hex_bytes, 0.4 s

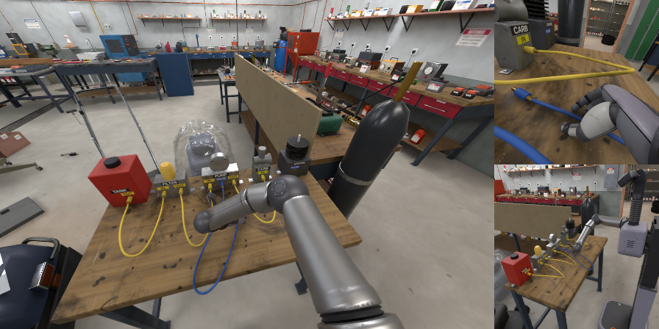R -35 602 404, 1 77 64, 100 2 -4, 14, tips 12 20 104, 13 58 105, 6 36 62, -8 34 55. Base. Camera 614, 0 64 77, 100 0 0

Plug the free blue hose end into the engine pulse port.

8137FD7F0800800800F9080683B7F38077C07F4800800800800800800800800800
